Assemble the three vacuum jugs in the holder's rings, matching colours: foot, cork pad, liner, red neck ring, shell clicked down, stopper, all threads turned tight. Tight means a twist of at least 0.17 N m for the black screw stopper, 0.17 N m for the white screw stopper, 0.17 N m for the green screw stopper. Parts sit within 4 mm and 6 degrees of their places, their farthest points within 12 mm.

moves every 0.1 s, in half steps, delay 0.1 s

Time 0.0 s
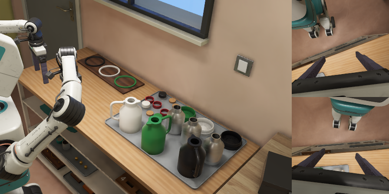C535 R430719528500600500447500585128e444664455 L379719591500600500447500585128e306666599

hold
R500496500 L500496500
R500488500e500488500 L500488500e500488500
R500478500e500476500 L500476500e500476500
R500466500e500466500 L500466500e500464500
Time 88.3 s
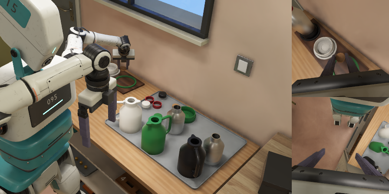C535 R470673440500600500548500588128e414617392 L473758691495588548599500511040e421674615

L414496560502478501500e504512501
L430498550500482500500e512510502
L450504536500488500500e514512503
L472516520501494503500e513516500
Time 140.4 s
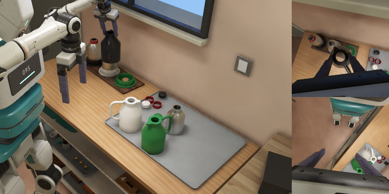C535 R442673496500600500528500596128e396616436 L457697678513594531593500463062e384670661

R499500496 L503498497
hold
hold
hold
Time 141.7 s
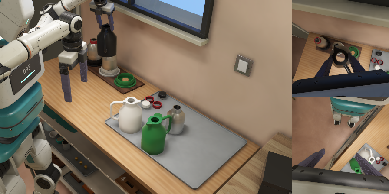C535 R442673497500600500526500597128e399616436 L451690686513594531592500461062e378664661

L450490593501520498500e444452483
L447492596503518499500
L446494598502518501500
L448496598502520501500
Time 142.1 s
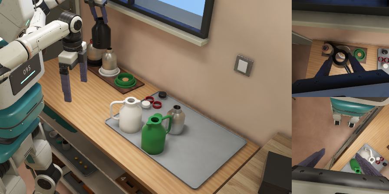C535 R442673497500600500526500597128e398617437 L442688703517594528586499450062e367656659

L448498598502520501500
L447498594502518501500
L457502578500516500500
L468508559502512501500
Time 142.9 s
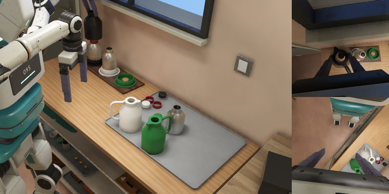C535 R442673497500600500526500597128e398617437 L425691736523594525573500432062e374655660

hold
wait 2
L500498500
L500504500
L499516502
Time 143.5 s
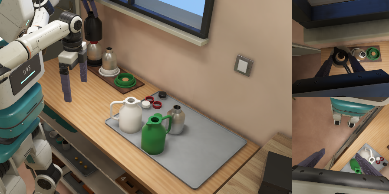C535 R442673497500600500526500597128e398617437 L425691736523594525573500432062e373655660

L501534503
L501554503
L501568503e484538503
L500572500
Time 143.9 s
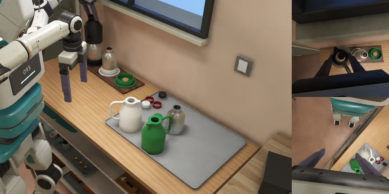C535 R442673497500600500526500597128e398617437 L426699737523594525573500432062e371659660

L501572498
L498572499499502502500
L500566500
L501560498
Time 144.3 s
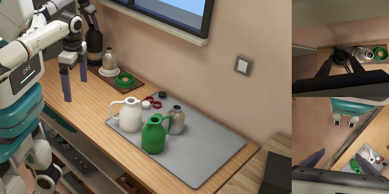C535 R442673497500600500526500597128e398616437 L426713737523594525573500432062e367666660

L499548497
L498532499
Re499500502 L500524500e500516500
L500522500
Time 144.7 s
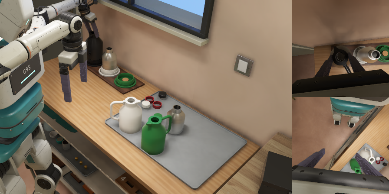C535 R442673497500600500526500597128e398616436 L426726737523594525573500432062e366669660

L501520498
L498518499
L500512500
L500504500
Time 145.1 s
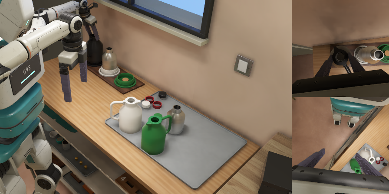C535 R442673497500600500526500597128e398616437 L426731737523594525573500431062e366672660

hold
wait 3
L500504500
L500512500
L502520501
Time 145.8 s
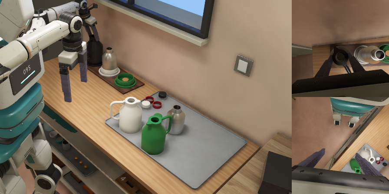C535 R442673497500600500526500597128e398616437 L426732737523594525573500431062e366672660

L502528501
L503534503
L503540505
L503540503
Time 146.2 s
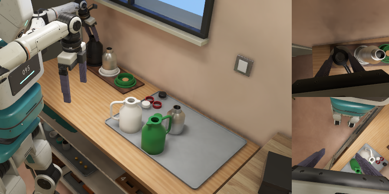C535 R442673496500600501526499597128e398616437 L425733737523594525573500432062e366673660

hold
hold
L505544504
L507546504
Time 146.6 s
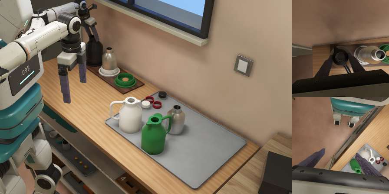C535 R441673496500600501526499597128e398616437 L425733737524594526573500432062e366673660

R505500510 L504510508498500499500
hold
hold
hold
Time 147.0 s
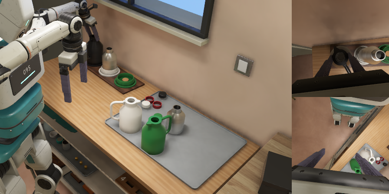C535 R442673497500600500526500597128e398617437 L426732737523594525573500432062e366672660

L503510503500500500500
hold
L503506503
L503504503
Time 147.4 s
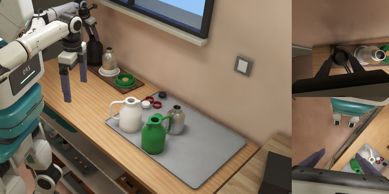C535 R442673497500600501526499597128e398616437 L426732737524594525573500432062e366672660

hold
hold
L501504503
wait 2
L501508503
L501512503502500501518
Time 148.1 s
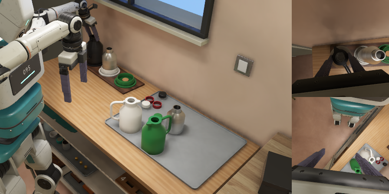C535 R442673497500600500526500597128e398616437 L426732737524594525573500432062e366672660

hold
L503512505
hold
hold
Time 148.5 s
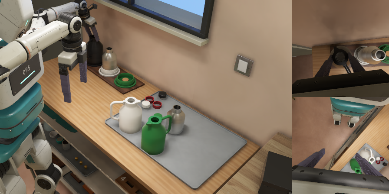C535 R442673497500600501526499597128e398616437 L426733737524594525573500432068e366672660

L501506503
L498496499
L498484499
L500472500
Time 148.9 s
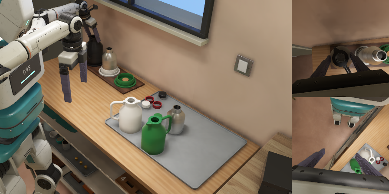C535 R442673497500600500526500597128e398617437 L426733738524594526573500432080e366672660

L504456495
L507446485500502500500
L513458460497508501500e481492494
L524478434497512501486e469502492
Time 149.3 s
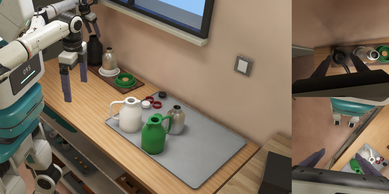C535 R442673497500600500526500597128e398616437 L427725736524594525572500431080e365669660

L541492415497514501500
L553502406497518503500
L560510404497520503500
L562514405497520503500
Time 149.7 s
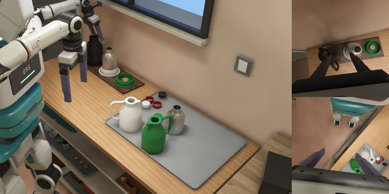C535 R442673497500600500526500597128e398616437 L436722716525595521563501422076e360668658

L565516406495520503500e513506504
L567518407495520503500e525510508
L567518407497520503500
L569518409497520501500
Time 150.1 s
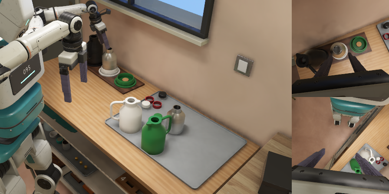C535 R442673497500600500526500597128e398616437 L450726696525596516551501414066e362669659

L568524411497518501500
L569532415497518503500
L572536419497520503500e562504510
L571538421497520503500e567506508
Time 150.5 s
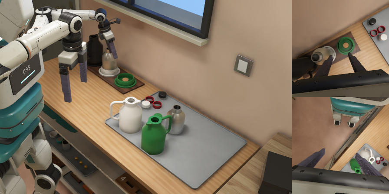C535 R442673497500600500526500597128e398616437 L464732676525596511539501408066e371668661

L571538421497518501500e570506505
L573538421499518502500
L574538424499520502500
L574540426499520504500
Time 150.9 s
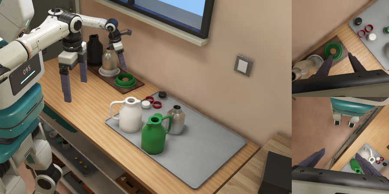C535 R442673497500600500526500597128e398617437 L480740659524597507525501403066e387669661

L576538424499518504500
L577538427499518502500
L579538429499518502500
L579538429499518502500
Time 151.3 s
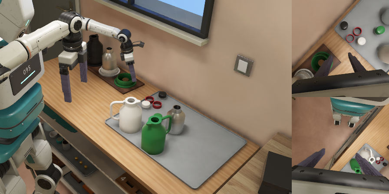C535 R442673497500600500526500597128e398617437 L496749642521598503511500401066e407671658

L582538431499520502500e593508455
L583538435499520502500e590512446
L586532438500518500500e589518437
L583534441499518502500e586524428
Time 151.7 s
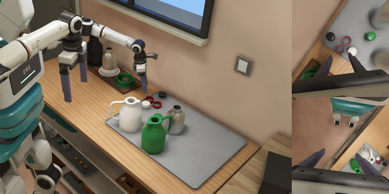C535 R442673497500600500526500597128e398616437 L514757627519598499496500400066e427674647

L577530452501516503500
L564528467502512501500
L537528483
L512528496
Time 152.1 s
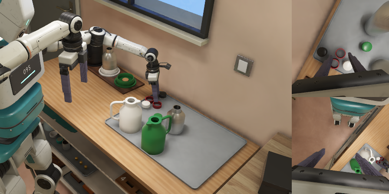C535 R442673497500600500526500597128e398616437 L529764617517599497486500401066e444679630

L502516501
L502506501
hold
hold
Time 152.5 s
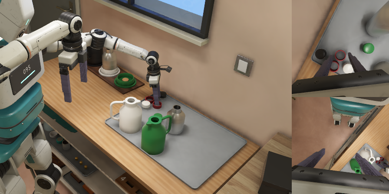C535 R442673497500600500526500597128e398616437 L529767617518598498486500401066e446681627

L500510500
L499520502498502499500
L500532500
L500536500
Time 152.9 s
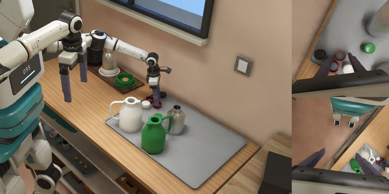C535 R442673497500600500526500597128e398616437 L529769617518598497486500401066e446682627

L500532500
L500522500
hold
L500502500
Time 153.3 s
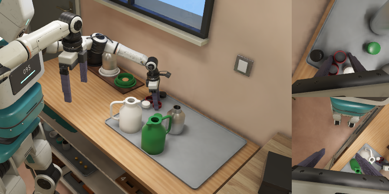C535 R442673497500600500526500597128e398616437 L529776617518598497485499401066e446686625

L500500500500500500478
hold
L500500500
hold
hold
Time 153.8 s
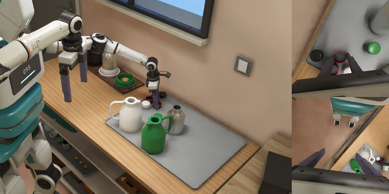C535 R442673497500600500526500597128e398616437 L529776617518598497485499401051e446686625

hold
L500500500500500500491
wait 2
L500486500
L500468500
L494446504
L483434507
